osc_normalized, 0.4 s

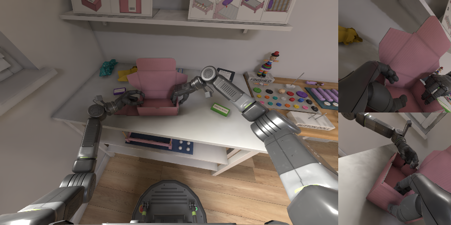R 555 -45 42, 2 20 -98, -2 98 20, 4, tips 15 37 124, 25 56 125, 6 56 125, -10 44 55, -22 42 51. L 560 150 68, 2 -98 -21, -99 1 -12, 37, tips 24 -24 124, 23 -75 125, 9 -77 125, -10 -41 62, -21 -40 56. Base. Head 0 46. Camera 122 1 515, 61 0 -79, 0 -100 0

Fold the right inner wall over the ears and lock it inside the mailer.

[-0.006, 0.003, 0.005, -0.008, 0.066, -0.007, 1.00, 0.000, 0.000, 0.000, 0.000, 0.000, 0.000, 0.000, 0.000, 0.000, 0.000, 0.000, 0.000, 0.000, 0.000, 0.000, -0.003, -0.002, 0.014, 0.000, 0.000, 0.000, 0.13, -0.001, 0.009, 0.003, 0.000, -0.005, 0.006, 0.000, 0.000, 0.000, 0.000, 0.000, 0.010, -0.006, 0.000, 0.007, 0.000, 0.000, 0.000, 0.000, 0.000]
